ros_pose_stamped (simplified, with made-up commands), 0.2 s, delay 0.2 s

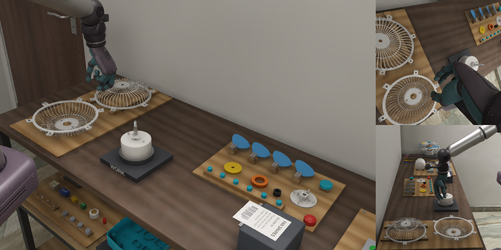R 613 7 183, -6 53 -85, 9 -84 -53, 28, tips 15 25 124, 24 68 125, 6 68 125, -10 40 66, -22 40 60. Base. Camera -455 -595 751, 83 22 -52, 28 -96 3
pose: {position: {x: 0.6128, y: 0.0069, z: 0.1832}, orientation: {x: -0.959, y: -0.054, z: 0.018, w: 0.276}}
gripper: {position: 0.0280}
thumb: {thumb_x: 0.0151, thumb_y: 0.0252, thumb_z: 0.1239}
index: {index_x: 0.0236, index_y: 0.0683, index_z: 0.1255}
middle: {middle_x: 0.0060, middle_y: 0.0682, middle_z: 0.1249}
ring: {ring_x: -0.0098, ring_y: 0.0403, ring_z: 0.0664}
little: {little_x: -0.0216, little_y: 0.0396, little_z: 0.0597}
base: {forward: 0.0000, left: 0.0000, turn_left: 0.000}

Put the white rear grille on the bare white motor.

pose: {position: {x: 0.6126, y: 0.0069, z: 0.1385}, orientation: {x: -0.959, y: -0.054, z: 0.018, w: 0.276}}
gripper: {position: 0.0282}
thumb: {thumb_x: 0.0151, thumb_y: 0.0258, thumb_z: 0.1238}
index: {index_x: 0.0236, index_y: 0.0686, index_z: 0.1250}
middle: {middle_x: 0.0060, middle_y: 0.0680, middle_z: 0.1248}
ring: {ring_x: -0.0098, ring_y: 0.0404, ring_z: 0.0661}
little: {little_x: -0.0214, little_y: 0.0396, little_z: 0.0593}
